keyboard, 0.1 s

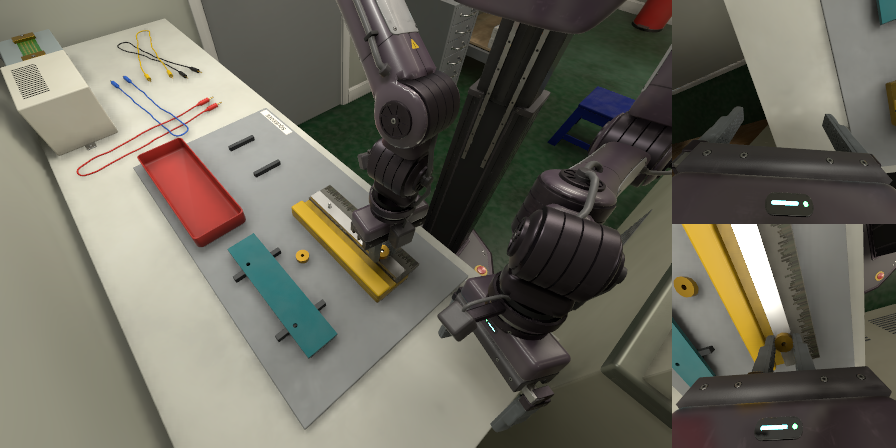R 79 498 310, 0 100 0, 89 0 46, 23. L 169 445 98, -12 96 -25, -28 21 94, 110. Base. Camera 554, -1 80 60, 100 1 0

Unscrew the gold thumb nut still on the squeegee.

R> s1 q13 x23
